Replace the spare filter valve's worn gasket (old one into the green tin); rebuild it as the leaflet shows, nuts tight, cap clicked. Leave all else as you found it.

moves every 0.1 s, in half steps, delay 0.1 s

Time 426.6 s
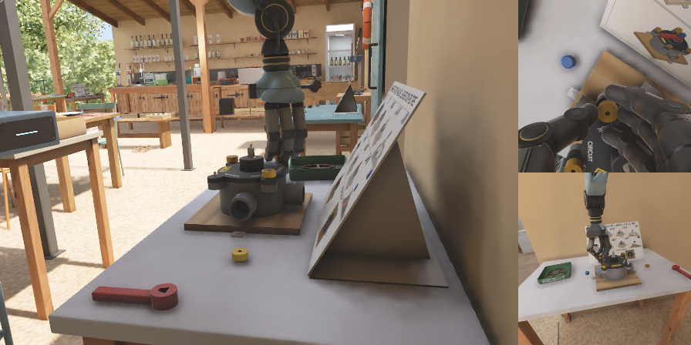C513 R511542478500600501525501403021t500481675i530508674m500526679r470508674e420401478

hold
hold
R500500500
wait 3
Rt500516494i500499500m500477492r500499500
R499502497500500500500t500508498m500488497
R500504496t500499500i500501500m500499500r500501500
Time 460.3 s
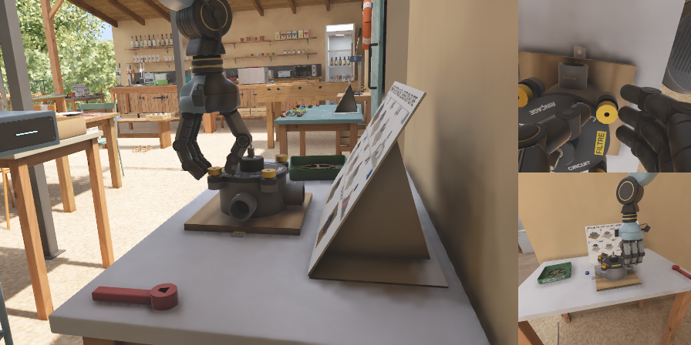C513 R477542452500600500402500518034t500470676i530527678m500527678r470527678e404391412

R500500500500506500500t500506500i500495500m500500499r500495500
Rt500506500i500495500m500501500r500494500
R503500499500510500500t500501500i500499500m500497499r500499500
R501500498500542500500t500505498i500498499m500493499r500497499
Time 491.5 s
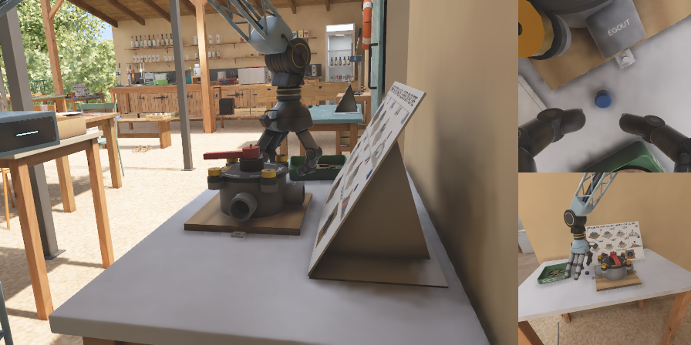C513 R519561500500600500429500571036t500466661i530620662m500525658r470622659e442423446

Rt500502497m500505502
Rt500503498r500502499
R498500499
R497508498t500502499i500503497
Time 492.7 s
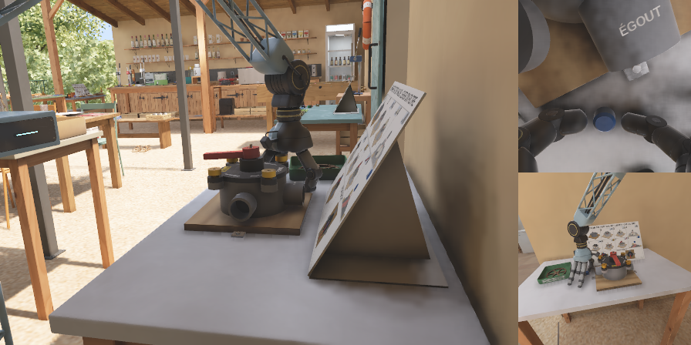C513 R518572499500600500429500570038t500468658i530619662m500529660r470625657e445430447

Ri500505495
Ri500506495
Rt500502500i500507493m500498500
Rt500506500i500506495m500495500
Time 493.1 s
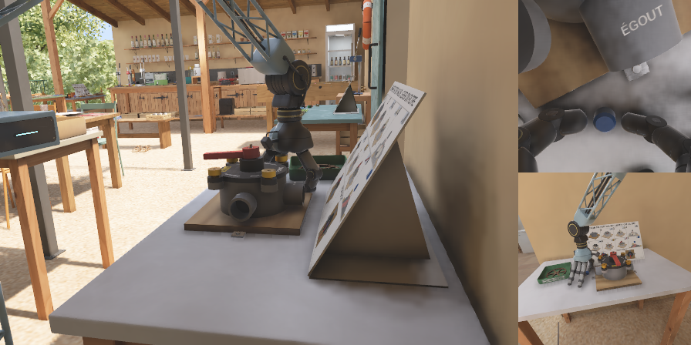C513 R518572499500600500429500570038t500468658i530621661m500529660r470625657e446430446

Rt500509500i500503497m500492500
Rt500511500m500490500
Rt500499500m500499500
Rt500499499i500500499m500497498r500497502
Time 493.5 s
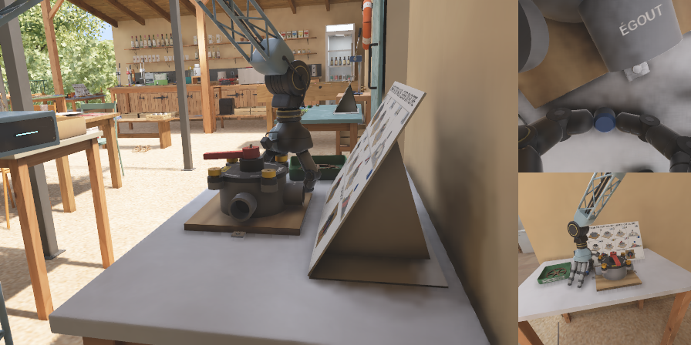C513 R518572499500600500429500570023t500476658i530622660m500522660r470625657e445430447

R498502499t500500498i500496504m500496497r500492507
Ri500492506
Rt500504499i500491507m500496499r500492506
Ri500492506m500496499r500492506
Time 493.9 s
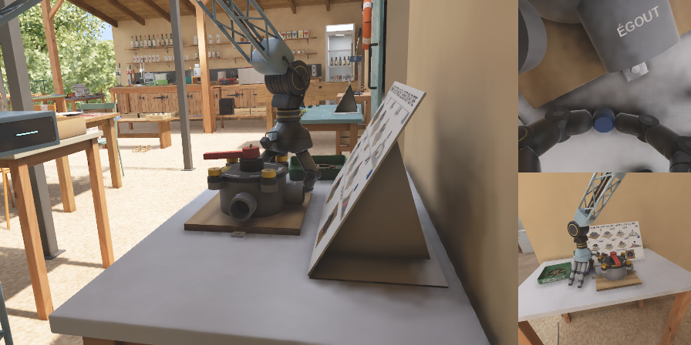C513 R518572500500600500429500570023t500475657i530619662m500521659r470619662e445430446

Ri500492506r500492506
Ri500492506m500495499r500492506
hold
Rt500503499i500492506m500494498r500492506
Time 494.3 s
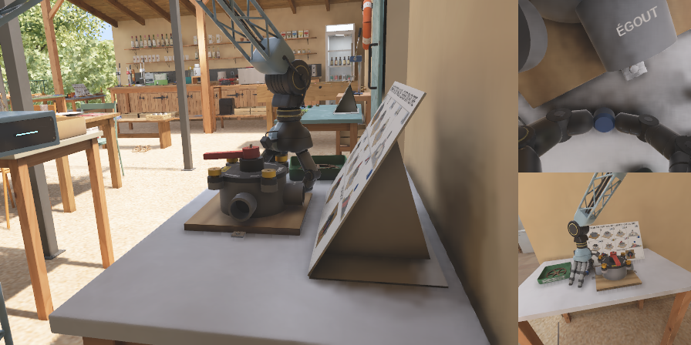C513 R518572500499600501429499570022t500476657i530616665m500521659r470615665e446430446

R502504497
hold
R502504497
hold
hold
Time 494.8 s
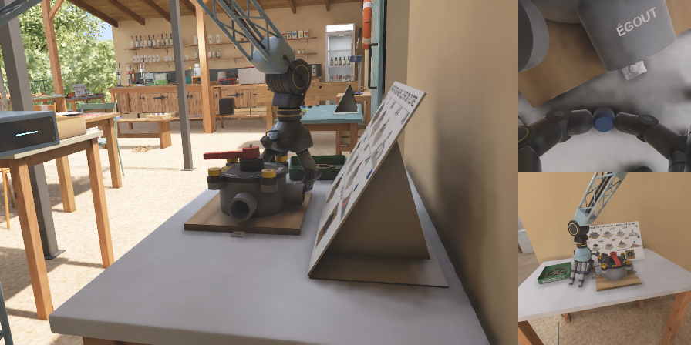C513 R518572500499600502429498570022t500476657i530613667m500520660r470613667e446430445

R502486497497504498500
R502462497497510498500
R499424495498526496500
R493394491498540496500
R488380481498550499500
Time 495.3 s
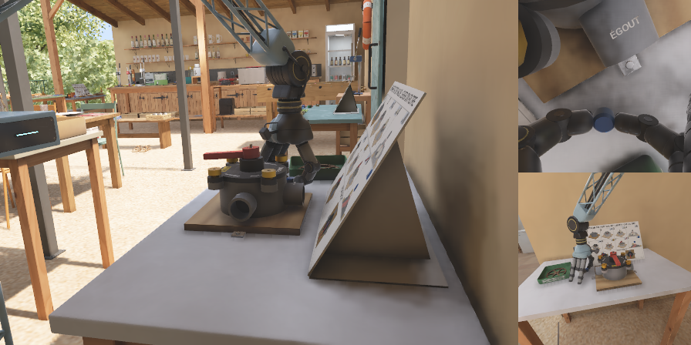C513 R518565499499600501435499576022t500476657i530609670m500520660r470608670e443425446

R481382473499552502500
R471392455499552502500
R461406437499552502500
R449430417500552500500
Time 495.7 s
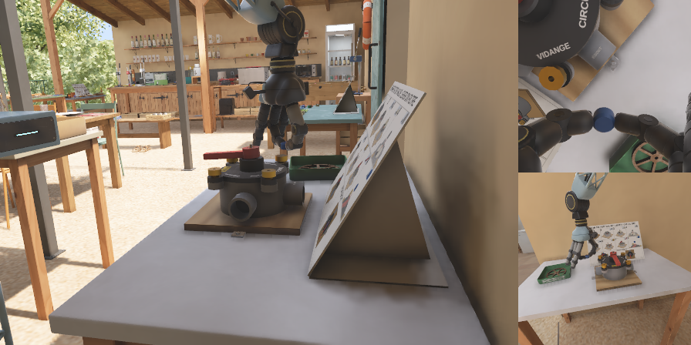C513 R514541494500600500465500594022t500476657i530608670m500520660r470608670e431408445

R441454407502552501500
R435470399501552503500
R436482400501550503500
R447502417501542503500
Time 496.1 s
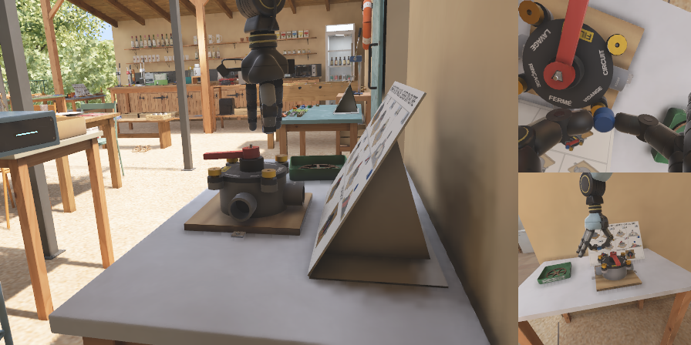C513 R503530476501600500501500600022t500476657i530608670m500520660r470608670e415393440

R461518437499532502500
R480518467499518502500
R493508489
hold
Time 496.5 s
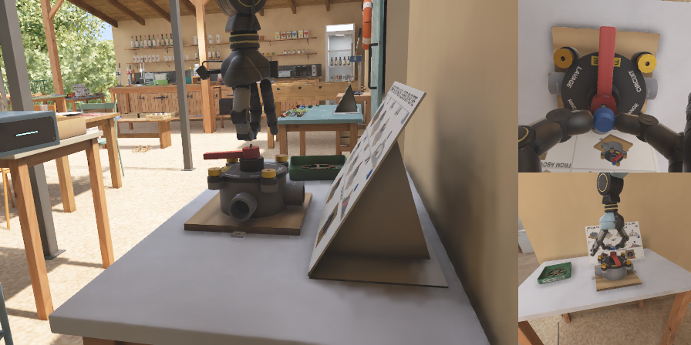C513 R494532463501600500525500597022t500476657i530608670m500520660r470608670e409388437

hold
hold
hold
R501502503
R501506503
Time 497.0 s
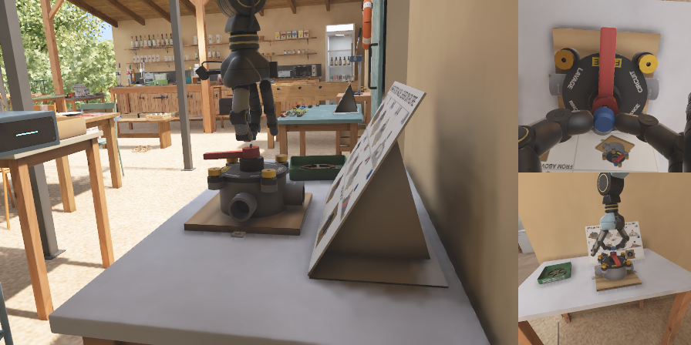C513 R494532463500600500525500597022t500476657i530608670m500520660r470608670e409388437

R502508501
R500510500
R500510500
R500510500
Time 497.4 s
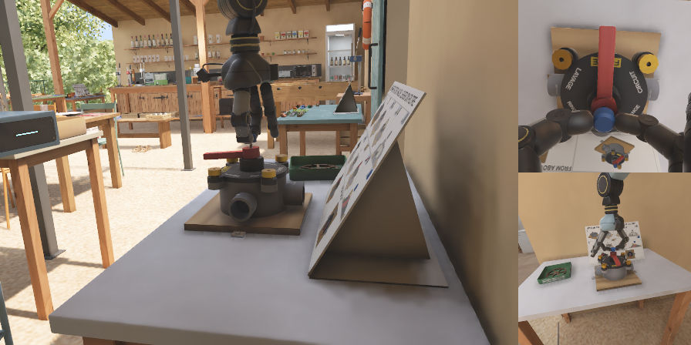C513 R494533463500600500525500597022t500476657i530608670m500520660r470608670e410389437

R500508500
R498506499
hold
hold
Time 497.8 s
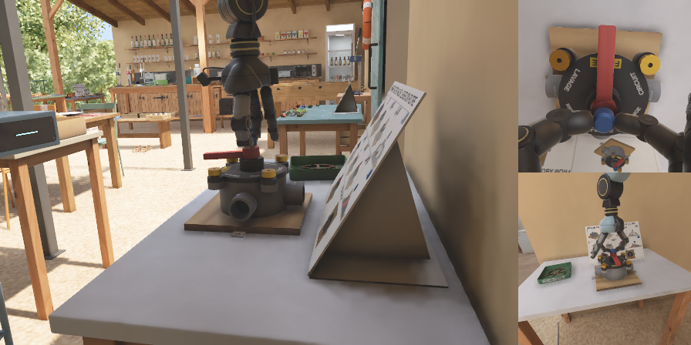C513 R494535464500600500525500597022t500476657i530608670m500520660r470608670e411390437

hold
R500500500t500502500m500497499
R500500500500498500500t500500499m500499500
Rt500499500m500501500
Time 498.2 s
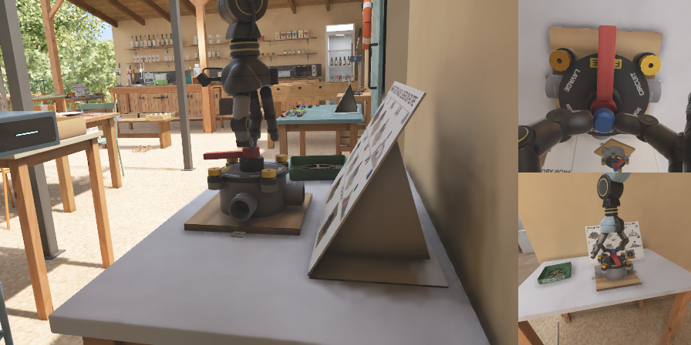C513 R494535464500600500525500597022t500475658i530608670m500520660r470608670e411390437

R500500500500500500500
R500498500500502500500t500499500m500501500
R500496500t500498500m500501500
R499480497t500496500m500504500
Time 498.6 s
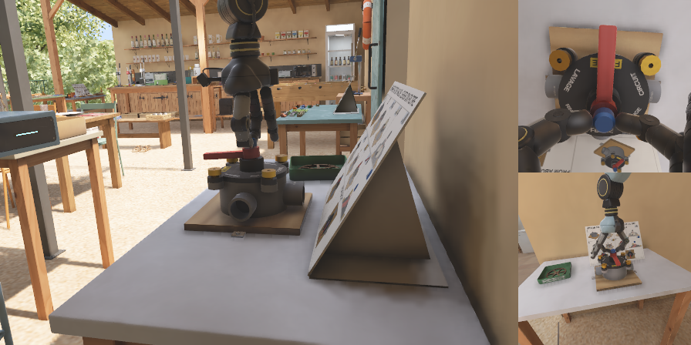C513 R494535464500600500525500597024t500474658i530608670m500522660r470608670e411390437

R499468497t500496500
R499472497t500498500i500505496r500505496
Ri500511492r500507495
Rm500501500r500513490
